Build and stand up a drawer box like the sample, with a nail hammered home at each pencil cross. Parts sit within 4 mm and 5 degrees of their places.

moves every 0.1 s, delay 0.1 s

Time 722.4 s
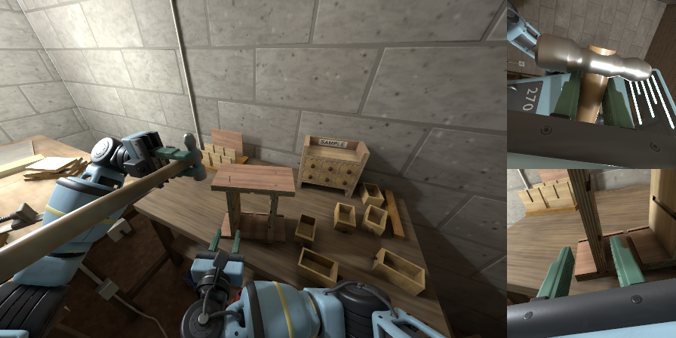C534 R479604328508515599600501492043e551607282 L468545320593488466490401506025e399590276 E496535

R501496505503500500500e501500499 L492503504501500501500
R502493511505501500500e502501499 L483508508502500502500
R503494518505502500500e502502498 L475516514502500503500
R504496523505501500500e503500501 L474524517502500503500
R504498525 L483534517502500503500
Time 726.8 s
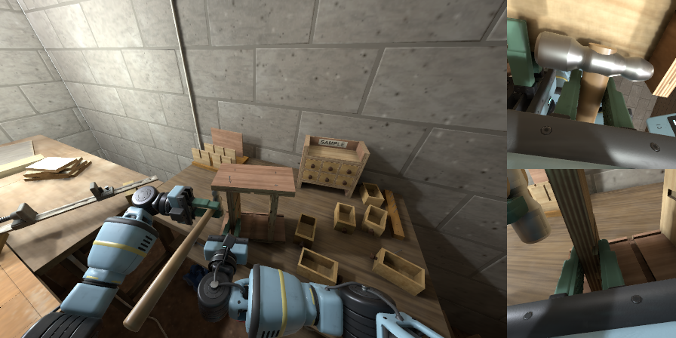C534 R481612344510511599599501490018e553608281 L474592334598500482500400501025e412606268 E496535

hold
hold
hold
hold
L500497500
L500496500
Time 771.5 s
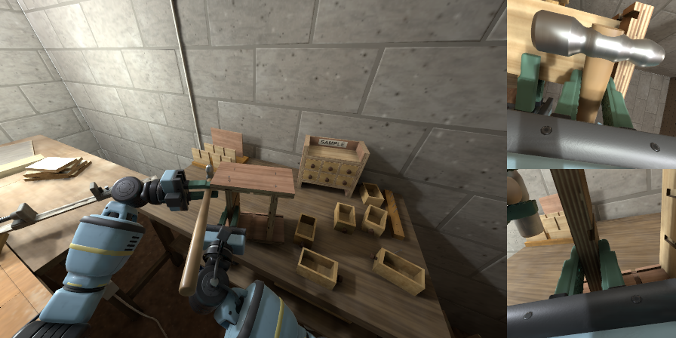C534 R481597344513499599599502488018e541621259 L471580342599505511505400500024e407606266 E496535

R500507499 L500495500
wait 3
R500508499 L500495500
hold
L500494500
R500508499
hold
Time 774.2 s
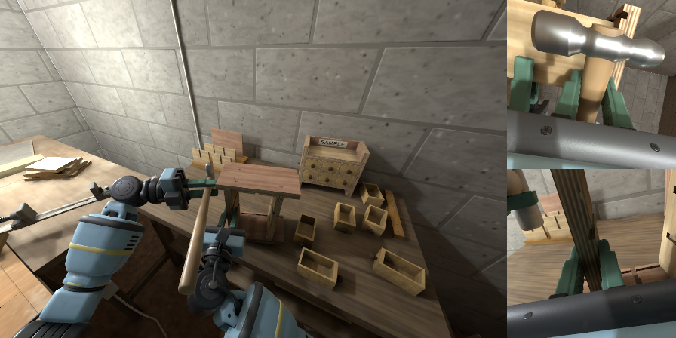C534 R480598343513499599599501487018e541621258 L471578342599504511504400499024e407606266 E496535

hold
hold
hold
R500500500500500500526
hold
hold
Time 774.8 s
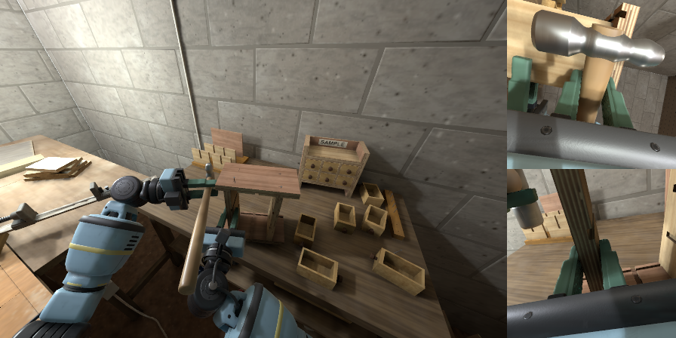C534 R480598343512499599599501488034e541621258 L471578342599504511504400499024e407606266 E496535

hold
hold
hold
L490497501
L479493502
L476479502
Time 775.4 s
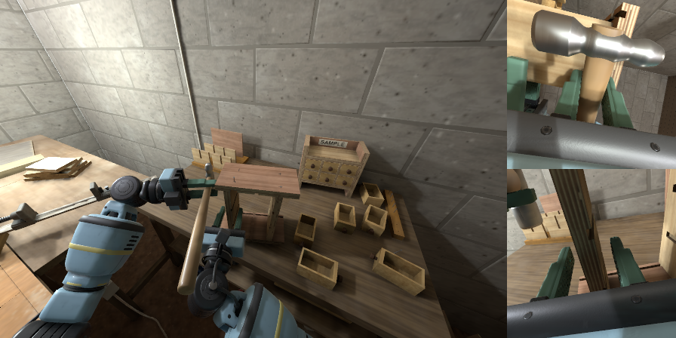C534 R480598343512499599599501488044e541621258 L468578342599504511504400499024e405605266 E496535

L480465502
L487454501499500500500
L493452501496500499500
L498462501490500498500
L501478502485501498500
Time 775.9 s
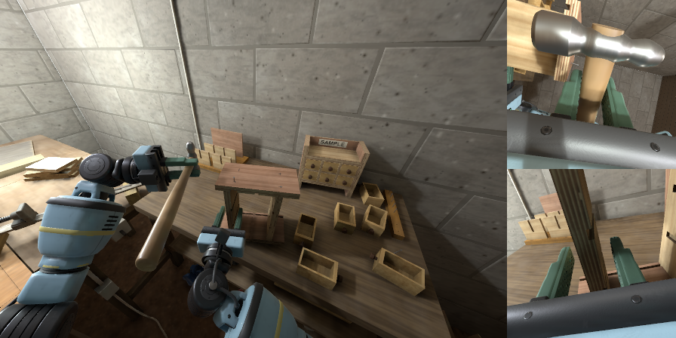C534 R480598343512499599599501488044e541621258 L461557343599504511503400504024e401596273 E496535

L503489504482501497500
L504494504482500497500
L504496503482500498500e498494503
L504496503482501498500e497493503
L503496504482501497500
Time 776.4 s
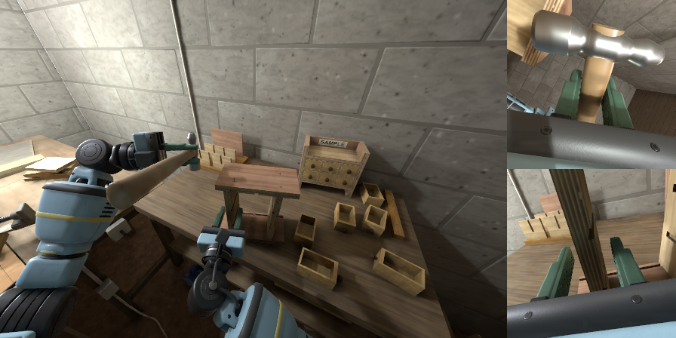C534 R480598343512499599599501488044e541621258 L462553345600502509499407537024e400592276 E496535

L504497504482500497500
L504496504482500498500
L504497504482501498500
L503496504482501498500
L503496504482500498500
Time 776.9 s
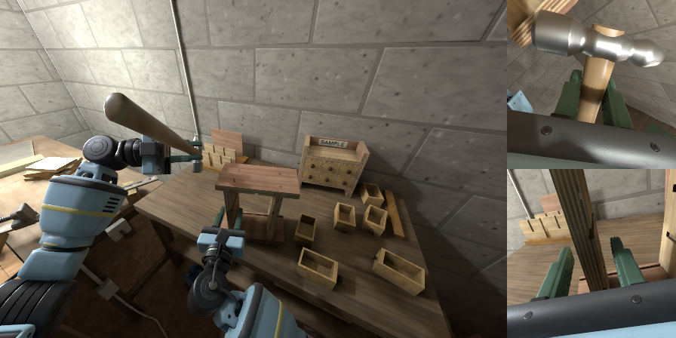C534 R480598343512499599599501488044e541621258 L464552348600501508495426567024e401589278 E496535

L503496503482500498500
L503497503482501498500
L503497504482501498500
L503497504482500498500
L503496504482500498500
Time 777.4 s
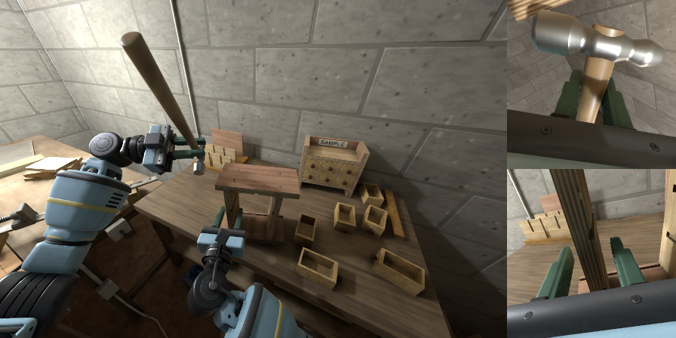C534 R480598343512499599599501488044e541621258 L466550350600499507493454588024e402587279 E496535

L503496504482501498500
L503496504482501498500e498493503
L502497504482501498500
L502497504481500498500
R500500500 L503497504481500498500
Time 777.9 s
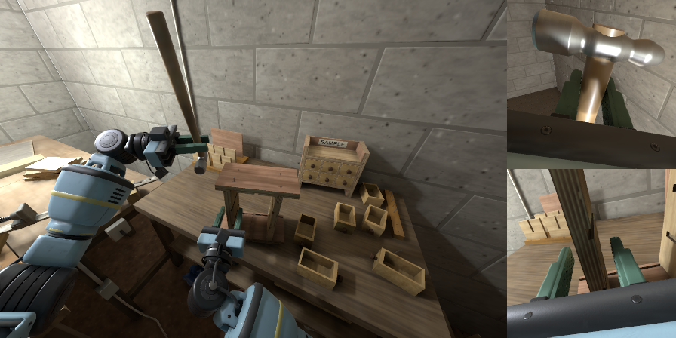C534 R480598343512499599599501488044e541621258 L467549352600498507493487599024e401584281 E496535

L503496503482501498500
L503495503482501498500
L502493503482501498500
L502492502482501498500
L502490501482501498500
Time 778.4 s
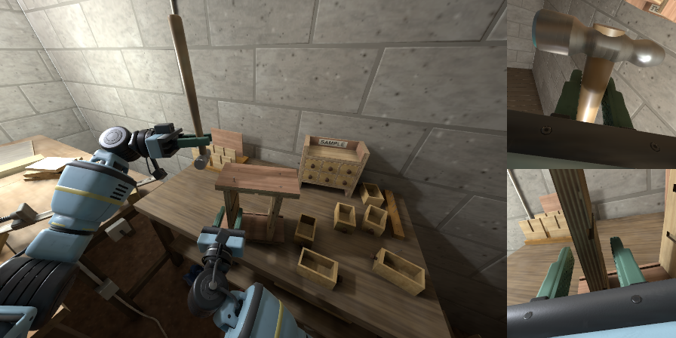C534 R480598343512499599599501488044e541621258 L468546354600496506494523597024e402582283 E496535

L502488500482501497500
L501487500482501497500
L501488500483501497500e495493501
L500492500490500498500e496495500
L500497499
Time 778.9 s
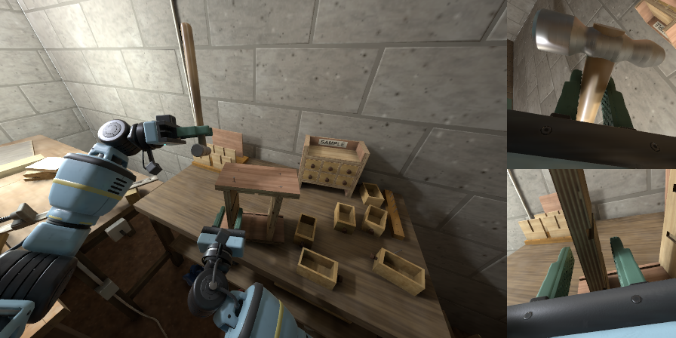C534 R480598343512499599599501488044e541621258 L469541355600493507498553585024e401578283 E496535

hold
hold
L501494500492501499500
L501489500484501498500
L502487500482501497500
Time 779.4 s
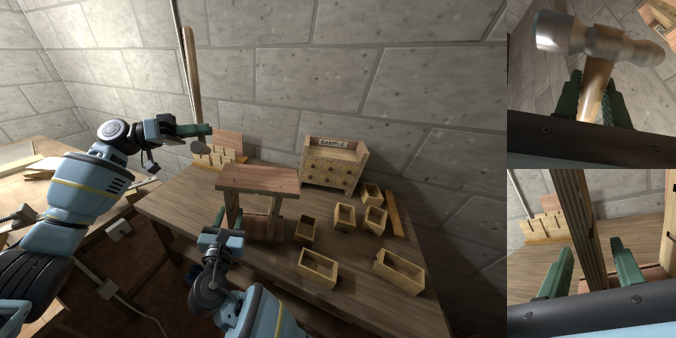C534 R480598343512499599599501488044e541621258 L470539355600493507499560580024e401578284 E496535

L501489500482501497500
L502492502482501497500
L501496505482501498500
L502501507481501499500
R500500498 L502504509481501499500
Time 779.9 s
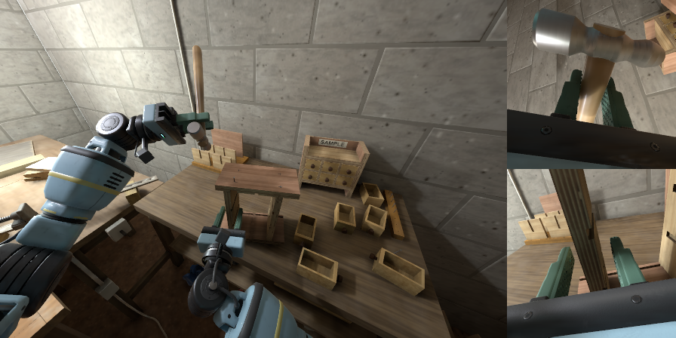C534 R480598343512499599599501488044e541621258 L470536356599491508503584555024e401575285 E496535

R499500489 L502506509482501499500e500494502
R498500479500500501500 L502507509482500500500
R498498469500499503500 L502507509482500500500
R499496464500499506500 L502507509482501499500
R504494473500499511500 L502506509482501499500
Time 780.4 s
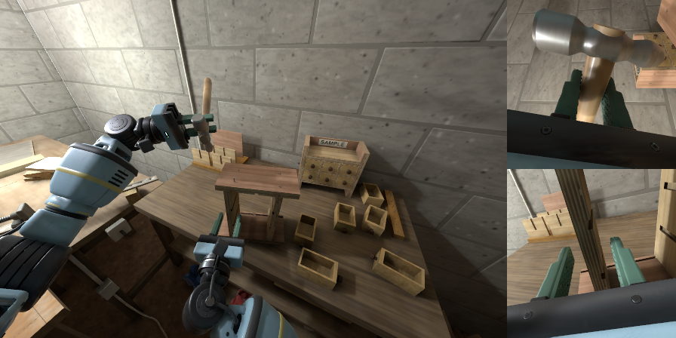C534 R480597333511499599599504489044e542624251 L471540361599493510505597522024e402572286 E496535

R508492486500499515500 L502505509481501499500
R510490495501499517500 L501503508481501499500
R510490497501499518500 L501500507482500499500
R511490497501499518500 L500498506482500498500
R511490497501498518500 L500497505482500498500
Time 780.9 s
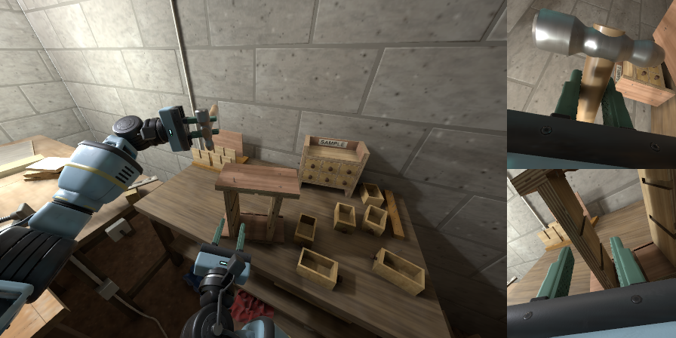C534 R484593327509502600594533491044e544626246 L472542366599494512507599487024e403569288 E496535

R510490497501498518500e506503497 L500497505482500498500
R510490497500499518500e505502497 L500496505482500497500e498493501
R510490497500499517500 L500497505482500497500
R510490497501498517500 L499495505482500497500
R510490497501498518500 L500496505482500498500
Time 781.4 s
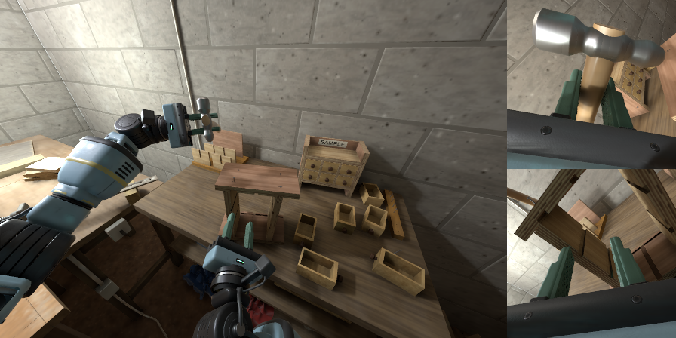C534 R490588325505503600578562494044e547628244 L472541369599494514512588454024e403566289 E496535

R511490497501499518500 L500496505482500498500
R510490497500499517500 L500497505482500497500
R510490497500498517500 L499497505482499497500
R510489497501498518500 L499496505482499497500
R510490497501499518500 L498495505483500497500
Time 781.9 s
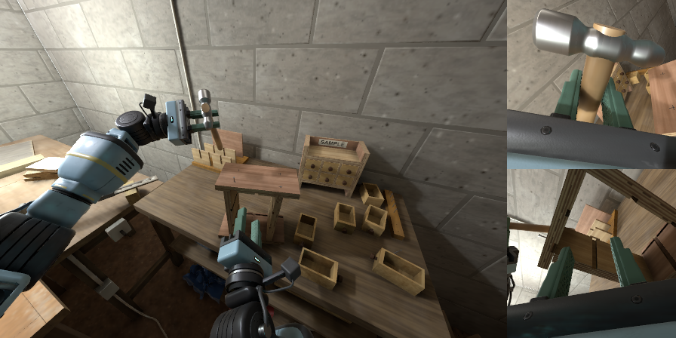C534 R495582324501503600554584497044e548629240 L471539372598494517517566426024e404563290 E496535

R511489497501499518500 L499496506482500496500
R511490497501498517500 L499496506482500496500
R510490497501498517500 L498496505482499497500
R510489497500499518500 L498495505483499497500
R510489496500499517500 L498496505483500496500
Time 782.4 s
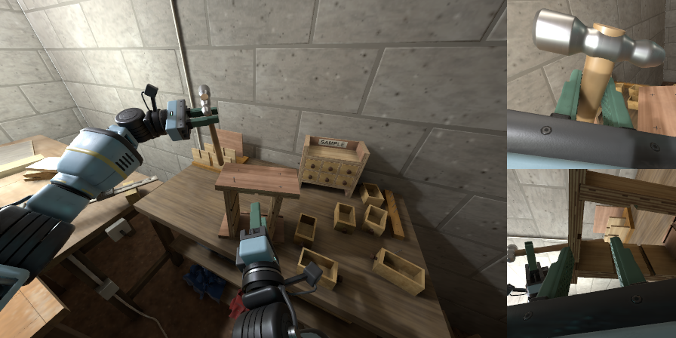C534 R501577322497501600523597499044e548629236 L470537375598494520521535409024e404561290 E496535

R510490497501498516500 L499497505483500496500
R509492499501499514500 L499497505484499497500
R507493502501499512500e500500501 L499496504486500498500
R503495509500499508500e500499508 L498497503489500498500
R501498515 L499498502492500498500
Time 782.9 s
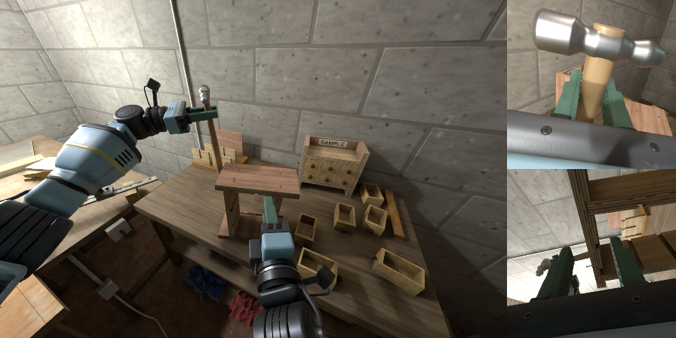C534 R505572322494499600496600500044e548629235 L469536378597494523523506403024e405558291 E496535

R500500511 L500498501
L501499500499500500500
hold
L500498499
hold
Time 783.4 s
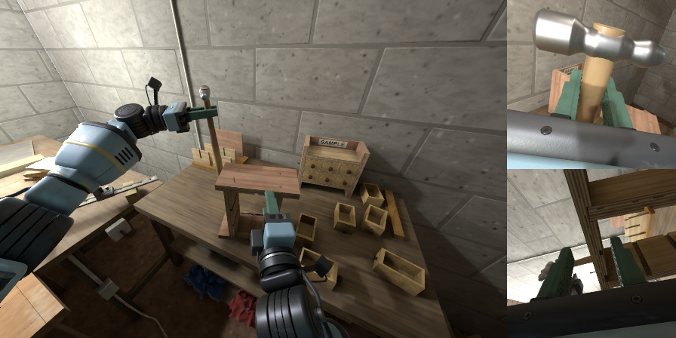C534 R505572326494500600495600500044e548629237 L469536378597494523523500403024e405558291 E496535

hold
L500499500500500500508
hold
hold
hold
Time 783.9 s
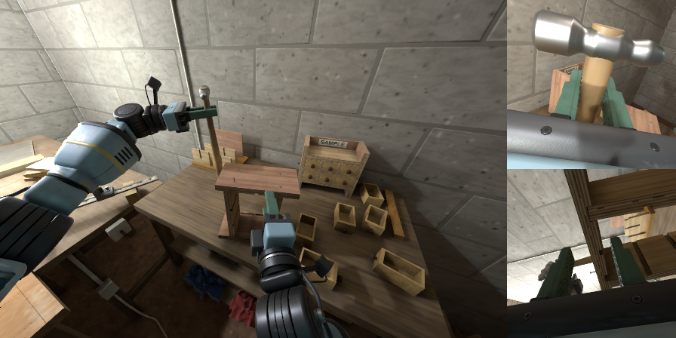C534 R505572326494500600495600500044e548629237 L469536378597494523523500403024e406558291 E496535

hold
hold
hold
L500499499501500500510
L500499499501500500505
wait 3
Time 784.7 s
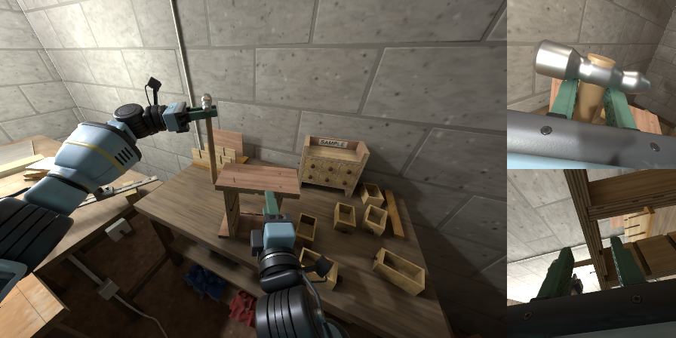C534 R505572326494500600495600500044e548629237 L469536378597494523523501403029e405558291 E496535

hold
L500500500499500501500
L500500500499500504500
L500500500499500505500
hold
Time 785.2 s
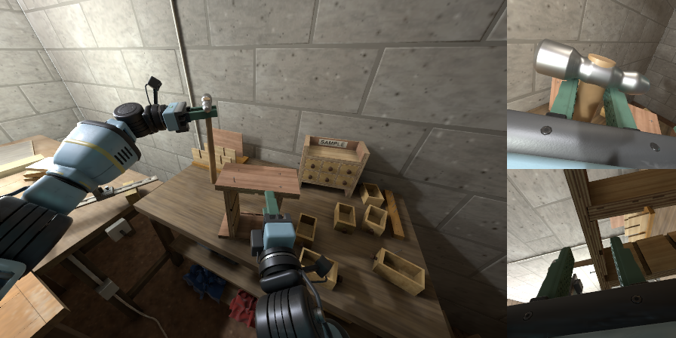C534 R505572326494500600495600500044e548629237 L469536378597498523523500403029e405556291 E496535

hold
hold
hold
L500499499501500500471
hold
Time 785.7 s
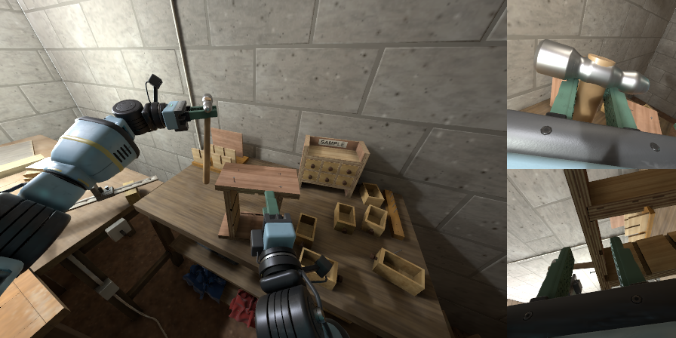C534 R505572326494500600495600500044e548629237 L469536378597499523523500403029e405556291 E496535

hold
hold
hold
hold
R499500507
R498500516
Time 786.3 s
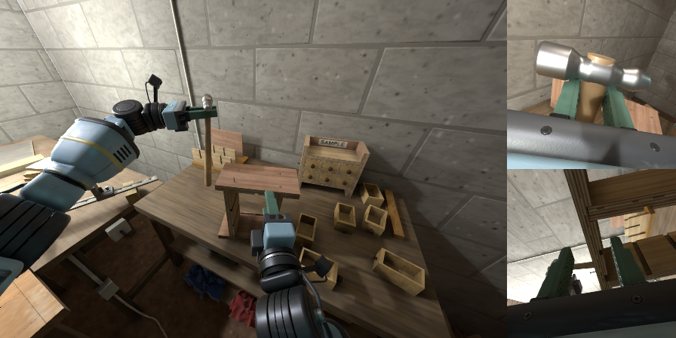C534 R505572326494500600495600500044e548629238 L469536378597499523523500403025e405556291 E496535

R498500523
R499500527
R499500526
R499500522
R499500517
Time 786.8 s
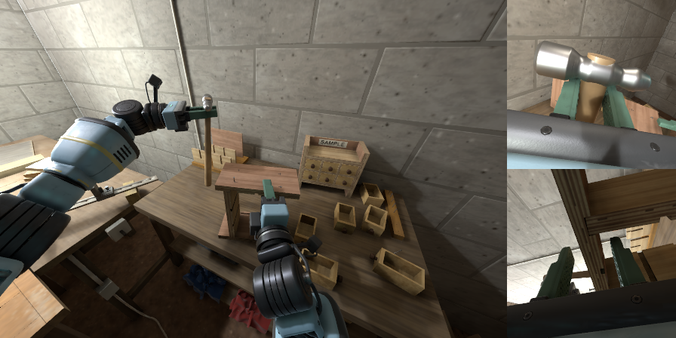C534 R504572339494500600495600500044e547627247 L469537378597499523523500403025e405556291 E496535

R499500512
R500500506
hold
hold
hold
hold
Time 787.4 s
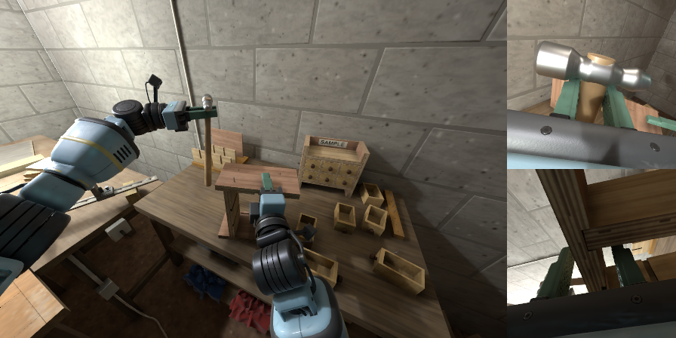C534 R504572344494500600495600500044e547626249 L469536378597499523523500403025e405556291 E496535

R500500500500500500460
R500500500500500500460
R500499500500500500460
R500499500500500500473
hold
hold
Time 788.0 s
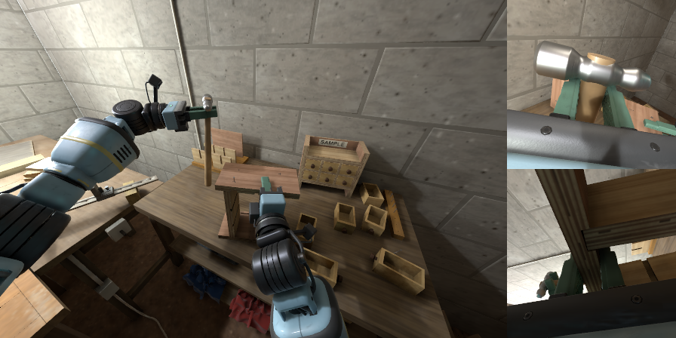C534 R504572344494500600495600500018e547626249 L469536378597499523523500403025e405556291 E496535

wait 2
R500499499500500501500
R500498499500500502500
R500498499501500503500
R500498499501500503500
R500498500500500502500
R500499500
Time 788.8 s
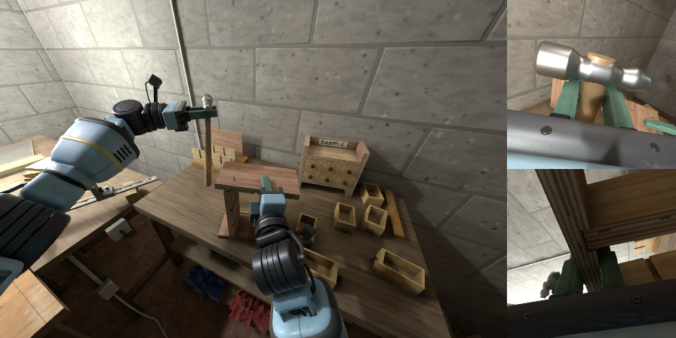C534 R504572344494499600491600500018e546626249 L469536378597499523523500403025e405556291 E496535

hold
hold
R498499499
R495499500501500500500
R494499500
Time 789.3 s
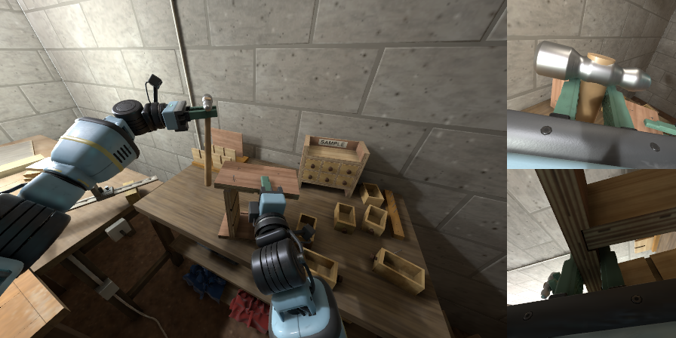C534 R503572344494499600491600500018e545626249 L469536378597499523523500403025e405556291 E496535

R494499500
R493499500
R494499500
R496499500
hold
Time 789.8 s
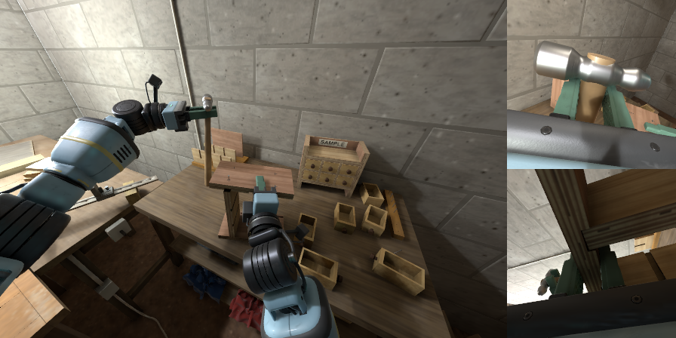C534 R500572344494499600491600500018e543625249 L469537378597499523523500403025e405556291 E496535

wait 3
R499499500
hold
hold
R500499499501500500500
hold
R500499499501500499500
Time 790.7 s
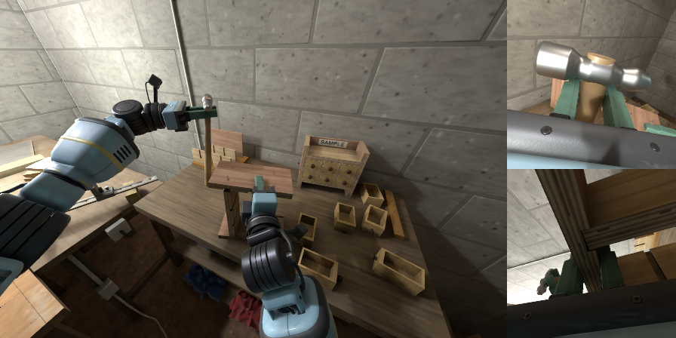C534 R500572344494499600492600500018e543625249 L469537378597499523523500403025e405556291 E496535

hold
R500499500
hold
hold
L501498498503500501500
L502498497508500501500
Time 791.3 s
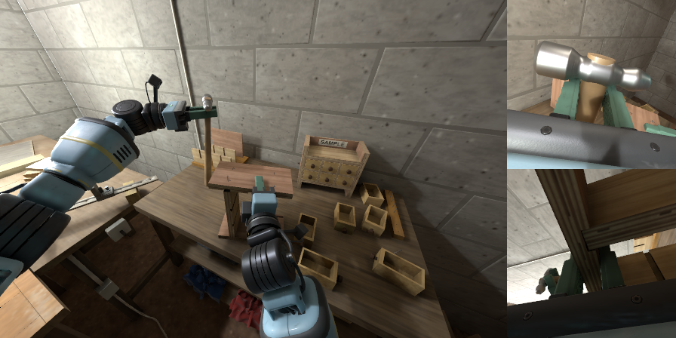C534 R500572344494499600493600501018e543625249 L469536378597499523523501403025e405556291 E496535

L502498496512501502500
L503499495515502503500
L503498494516502503500
L504499494517502503500
L503498494518502503500
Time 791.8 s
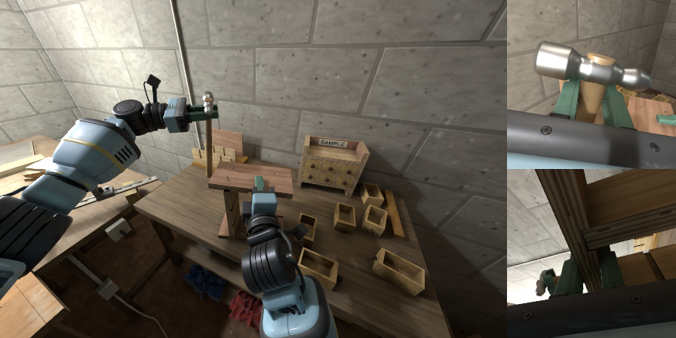C534 R500572344494499600493600501018e543625249 L470536376598499520520526406025e406558291 E496535

L503498494518502503500
L503498494518502504500
L504498493518502504500
L504498493518502503500
L503499494518502503500
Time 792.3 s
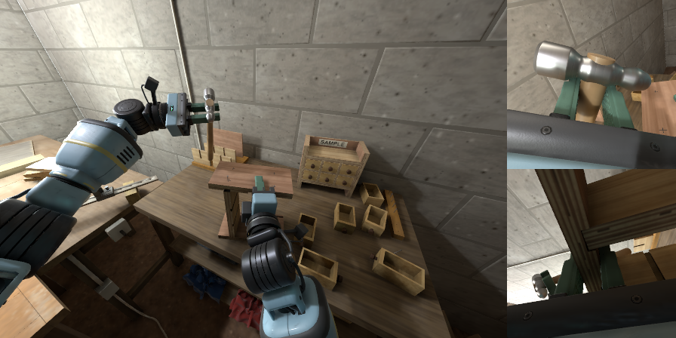C534 R500572344494499600493600501018e543625249 L473536373599499516513558420025e406559291 E496535

L502498494518502503500
L503498494518502502500
L503498494518502502500
L503498494518502502500e499502498
L503498493518502501500e498502499
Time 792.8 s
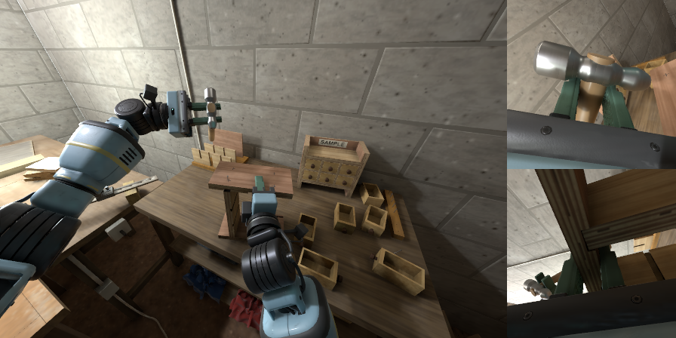C534 R500572344494499600493600501018e543625249 L474535370599499512507582443025e407561291 E496535

L502499494518502501500
L502498494518502502500
L503499494518502502500
L503499493518502502500
L503499493518502502500
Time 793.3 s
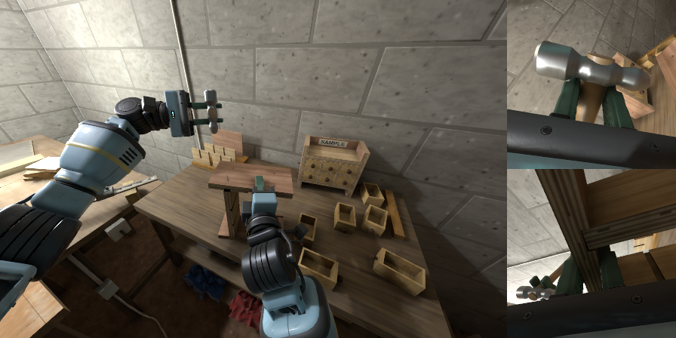C534 R500571344494499600493600501018e543625249 L475535366600499507503596474025e408562291 E496535

L502498494518502501500
L502498494518502501500
L502499494518502501500
L502499493519502500500
L502498493518502500500
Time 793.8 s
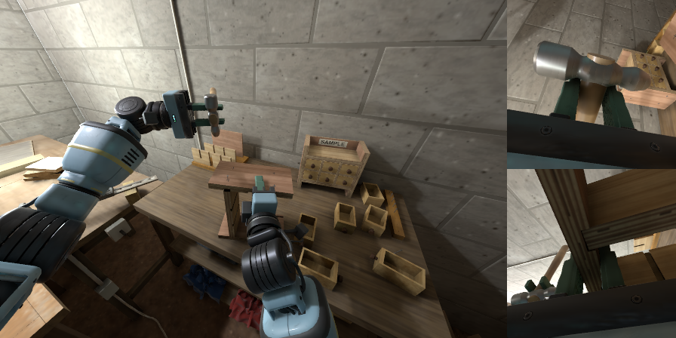C534 R500571344494499600493600501018e543625249 L477534363600500503500599512025e409564291 E496535

L502498494518502500500e499501498
L503498494518502500500
L502499494518502500500
L502499493518502500500
L502498493518502500500
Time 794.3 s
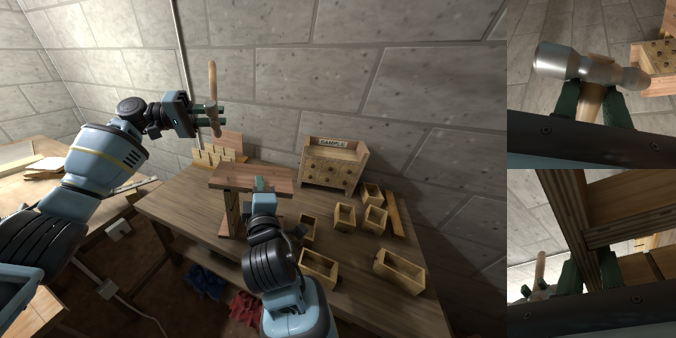C534 R500571344494499600493600501018e543625249 L478534360600500499500591541025e409565291 E496535

L502499494518502500500
L502499494518502500500
L502499493518502500500
L502499494517502500500
L501499496510501500500
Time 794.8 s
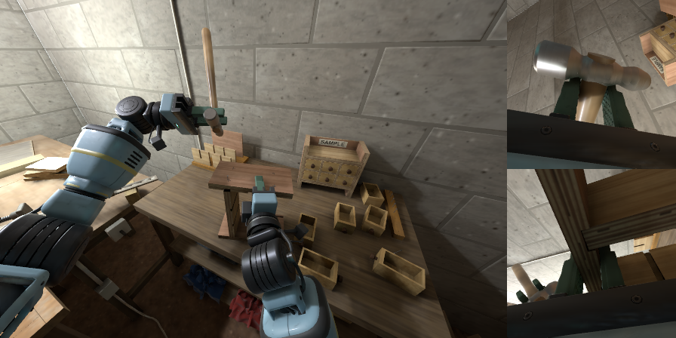C534 R500571344494499600493600501018e543625249 L479534357600501495502572570025e410567291 E496535

hold
L500499500500500500500
L500499500
L500499499502500499500
L501499497508501499500
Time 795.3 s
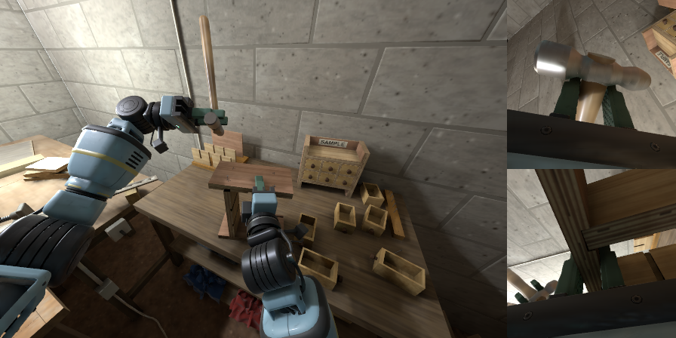C534 R500571344494499600493600501018e543625249 L479534356600501495503567574025e411567291 E496535

L501499495515502499500
L502498493518503499500
L502499493518503499500e500501499
L502499493518502498500e499501499
L501499494517502498500
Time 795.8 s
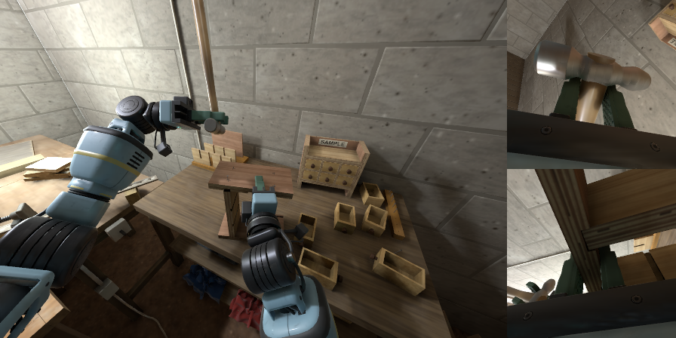C534 R500571344494499600493600501018e543625249 L480534353600502491508543590025e411568291 E496535

L501499494517502499500
L502500494518502499500
L502499493518503498500
L502498493518503498500
L501499494517502498500
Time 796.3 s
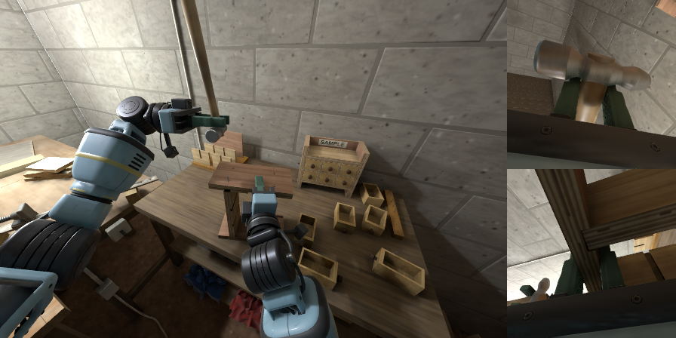C534 R500572344494499600493600501018e543625249 L481534350599502487513511599025e413569291 E496535

L501499494517502498500
L501499493517503497500
L501499493518503497500
L501500493518502497500
L501499494517502497500
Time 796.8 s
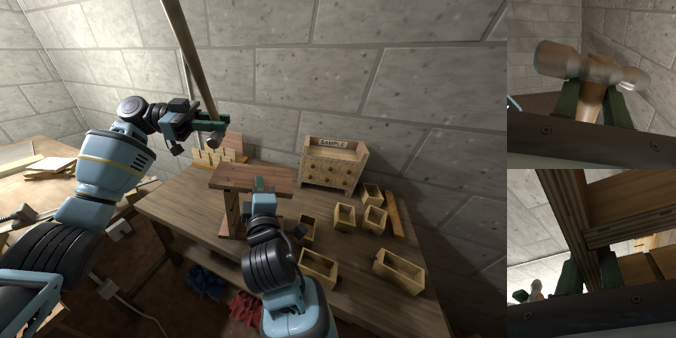C534 R500572344494499600493600501018e543625249 L481535347598503483517476596025e414572291 E496535

L501499494517503497500
L501499493517503497500e500500500
L501499493517502497500e499501500
L501499494518502497500e501501500
L501499494518503497500
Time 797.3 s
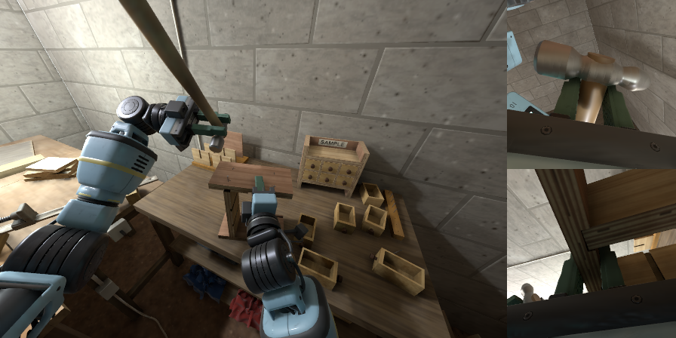C534 R500572344494499600493600501018e543625249 L482534344598504479519445581025e415572291 E496535

L501499494517503497500
L501500493517503497500
L501499493517503496500
L501499493517503496500
L501499494517503496500
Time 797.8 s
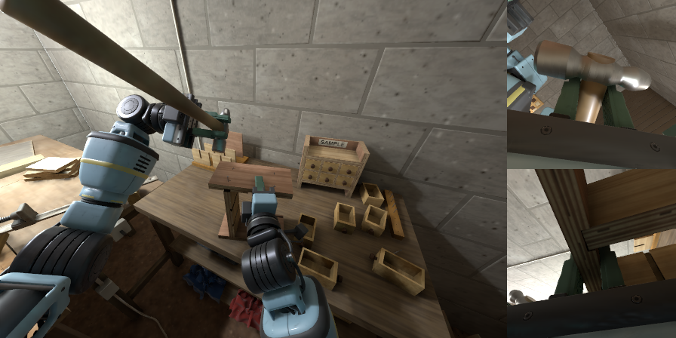C534 R500572344494499600493600501018e543625249 L483534340597505475519420557025e417574291 E496535

L500499494516503495500
L500499493517503495500
L501500493517503496500
L501499494517503496500
L501500494516503496500
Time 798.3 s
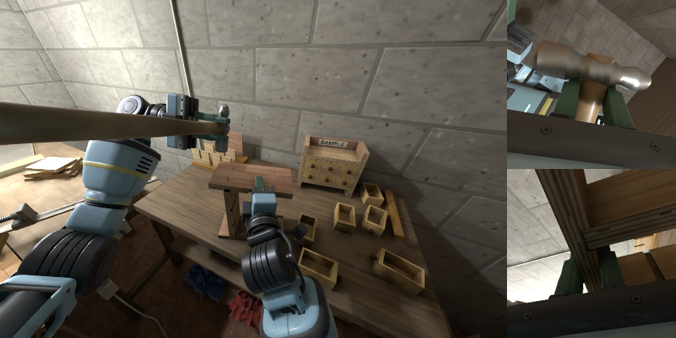C534 R500572344494499600493600501018e543625249 L483535337596506471514405527025e419575291 E496535

L500502494515503496500
L500511495513502497500e498508497
L500519497509501498500e496513495
L500522498504501499500e498514494
L500519499
